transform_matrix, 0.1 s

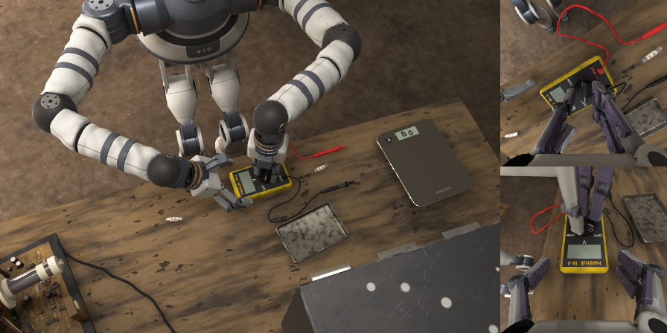R 479 -24 38, -2 67 -74, 100 2 0, 106. L 478 49 64, 0 0 -100, 48 88 0, 28. Camera 944 -151 1085, -43 15 -89, 30 95 1
right matrix: -0.019 1.000 -0.016 0.479 0.741 0.025 0.671 -0.024 0.671 0.001 -0.741 0.038; gripper: 0.106
left matrix: -0.877 0.480 0.002 0.478 0.480 0.877 0.003 0.049 0.000 0.003 -1.000 0.064; gripper: 0.028

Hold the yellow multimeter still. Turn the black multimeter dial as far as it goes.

right matrix: -0.019 1.000 -0.014 0.479 0.741 0.023 0.671 -0.020 0.671 0.003 -0.741 0.028
left matrix: -0.877 0.480 0.002 0.478 0.480 0.877 0.001 0.049 -0.002 0.002 -1.000 0.054
